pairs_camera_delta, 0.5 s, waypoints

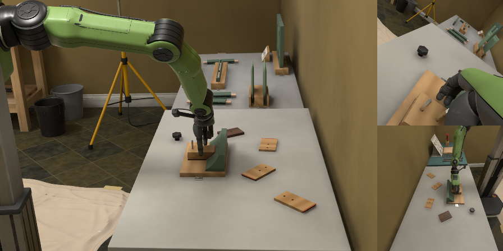R 43 70 1763, 5 93 37, 10 -37 92, 67, tips 15 6 125, 24 88 126, 6 87 125, -10 40 66. Base. Camera 771, -5 -93 -37

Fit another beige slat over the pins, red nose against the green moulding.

position x=-4 y=-64 z=-25 rotation rx=-0.1 ry=+0.0 rz=+0.2 grip=+1 thumb thumb_x=+0 thumb_y=+0 thumb_z=+0 index index_x=+0 index_y=+0 index_z=+0 middle middle_x=+0 middle_y=-1 middle_z=+0 ring ring_x=+0 ring_y=+0 ring_z=+0 | base forward=+0 left=+0 turn_left=+0.0
